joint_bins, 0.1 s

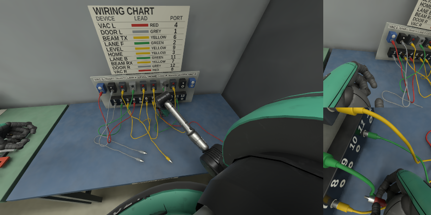R joints 12 12 -8 99 -1 -89 134, 525 -255 69, 64 32 -70, -25 -77 -58, 1, tips 18 34 106, 19 56 108, 6 45 62, -10 43 56, -22 42 51. L joints 28 67 -29 87 121 -59 -3, 481 288 224, -22 -73 -65, -97 24 5, 11, tips 18 -28 106, 17 -65 108, 6 -43 74, -10 -40 66, -21 -39 60. Torso joints 386. Base. Head -28 45. Camera 79 -38 596, 61 -33 -72, -47 -88 1

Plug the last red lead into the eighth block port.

132 130 126 122 130 130 131 0 128 128 128 128 128 128 128 128 128 128 128 128 128 128 128 128 128 128 128 128 128 128 32 128 128 128 128 128 128 128 128 128 128 128 128 128 128 128 128 128 128 128 128 128
